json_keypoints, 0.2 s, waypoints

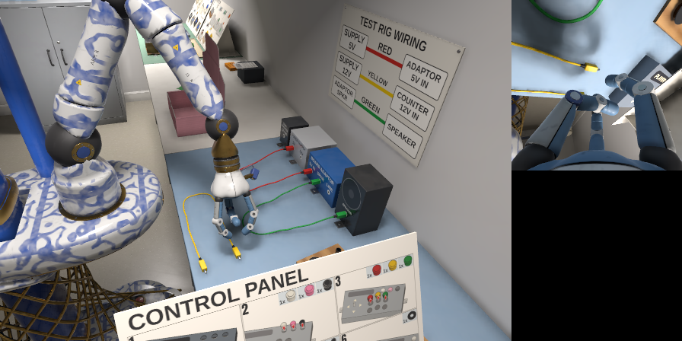R 382 -198 75, 1 -41 -91, 3 -91 41, 31, tips 0 24 114, 20 12 147, -19 12 146. Base. Camera 230 -736 669, 28 75 -60, 95 -32 4
{"arm": {"points": [381.3, -149.7, 184.9, 381.1, -175.2, 64.9, 382.8, -221.6, 85.5], "thumb": [0.0, 24.3, 114.1], "index": [20.0, 11.8, 146.6], "middle": [-19.4, 11.5, 146.3]}, "base": [0.0, 0.0, 0.000]}

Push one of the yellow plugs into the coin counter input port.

{"arm": {"points": [378.2, -147.7, 170.8, 379.2, -174.1, 51.0, 382.4, -220.4, 72.1], "thumb": [0.0, 24.1, 113.9], "index": [20.2, 11.7, 146.7], "middle": [-19.5, 11.5, 146.2]}}
